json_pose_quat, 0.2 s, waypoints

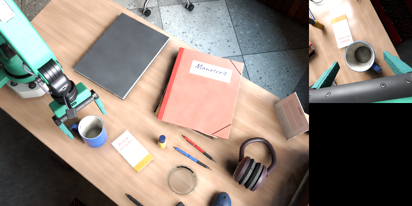R 320 -35 821, 39 -4 -92, -25 -97 -6, 110. Camera 696 -205 1724, -25 35 -90, 80 60 1
{"arm": {"position": [0.320, -0.035, 0.821], "rotation": [0.004, -0.972, 0.128, -0.199], "gripper": 0.110}}

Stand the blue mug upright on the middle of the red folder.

{"arm": {"position": [0.329, -0.036, 0.792]}}
